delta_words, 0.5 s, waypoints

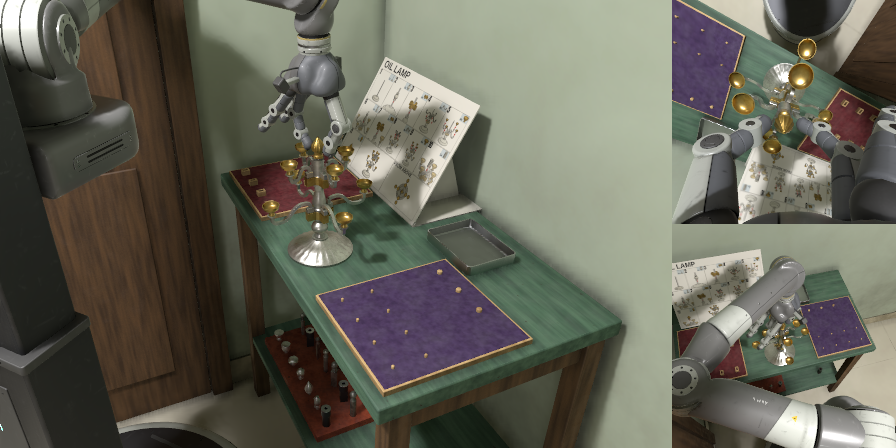R -38 465 1087, 1 100 0, -74 1 67, 33, tips 0 -29 176, 30 123 159, 0 27 178, -30 124 157. Base. Camera 712, 0 51 86, 100 1 0

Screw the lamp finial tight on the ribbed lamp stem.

R right 0 ccw 35 open 1t500501500i500502498m500500500 B500500500
